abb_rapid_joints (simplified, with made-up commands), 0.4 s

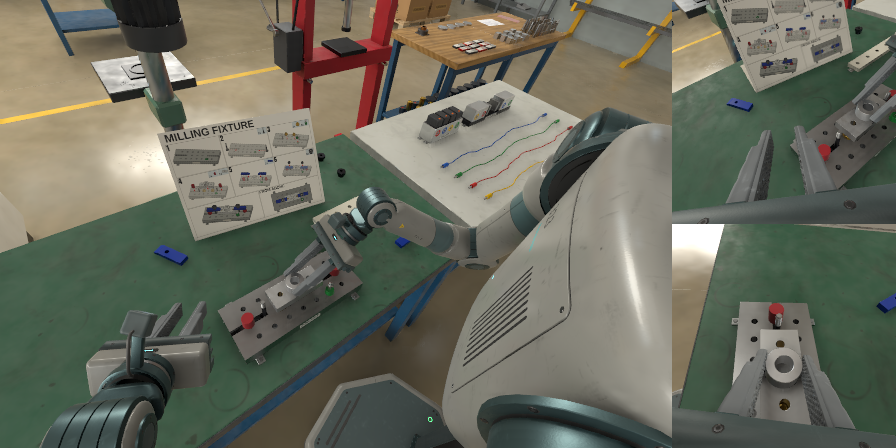R joints 2 23 -25 132 -140 77 -17, 451 -46 962, 36 63 -69, 87 -50 0, 43. L joints 12 42 -15 137 -123 71 -2, 513 164 1086, 50 -61 -62, -77 -64 0, 28. Torso joints 875. Camera 220 255 1603, 29 -60 -75, -84 -54 10
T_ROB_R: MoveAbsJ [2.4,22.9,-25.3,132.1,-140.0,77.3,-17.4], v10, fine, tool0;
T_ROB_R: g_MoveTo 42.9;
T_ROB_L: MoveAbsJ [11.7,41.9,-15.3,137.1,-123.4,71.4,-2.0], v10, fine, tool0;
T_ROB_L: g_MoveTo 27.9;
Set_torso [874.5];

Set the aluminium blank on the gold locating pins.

T_ROB_R: MoveAbsJ [1.9,22.9,-25.5,131.1,-140.2,76.2,-18.2], v20, fine, tool0;
T_ROB_R: g_MoveTo 32.7;
